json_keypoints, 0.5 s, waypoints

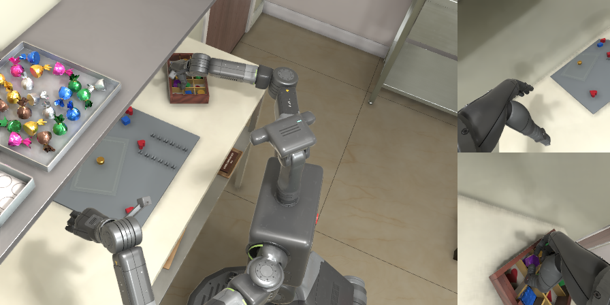R 524 -590 36, 5 -4 -100, 74 -67 7, 11, tips 18 28 107, 17 65 108, 7 43 66, -10 42 59, -21 40 54. L 495 238 267, 6 -17 -98, -94 33 -11, 96, tips 15 12 123, 21 -106 124, 4 -106 125, -13 -107 122, -28 -104 102. Base. Camera 157 868 1495, 5 -63 -77, -96 -24 13
{"right": {"points": [518.4, -585.2, 155.5, 512.8, -579.6, 34.7, 535.9, -600.7, 36.7], "thumb": [17.5, 27.8, 106.5], "index": [17.4, 64.8, 108.1], "middle": [6.6, 43.5, 66.4], "ring": [-9.6, 41.6, 59.5], "little": [-21.2, 40.1, 53.9]}, "left": {"points": [488.2, 258.9, 384.9, 440.8, 257.2, 260.3, 549.5, 218.9, 273.5], "thumb": [15.1, 12.0, 123.1], "index": [21.1, -105.7, 124.2], "middle": [4.0, -106.2, 125.3], "ring": [-12.5, -106.9, 121.5], "little": [-28.1, -104.4, 102.2]}, "base": [0.0, 0.0, 0.000]}

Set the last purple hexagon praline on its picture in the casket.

{"right": {"points": [518.0, -585.6, 156.8, 510.4, -578.4, 35.8, 537.7, -602.9, 38.2], "thumb": [17.5, 25.2, 106.7], "index": [17.4, 68.8, 108.3], "middle": [6.6, 43.5, 70.4], "ring": [-9.5, 40.2, 62.0], "little": [-21.2, 39.6, 56.4]}, "left": {"points": [488.2, 260.1, 384.7, 440.5, 257.4, 260.3, 549.6, 220.0, 273.4]}, "base": [-0.2, -0.2, 0.000]}
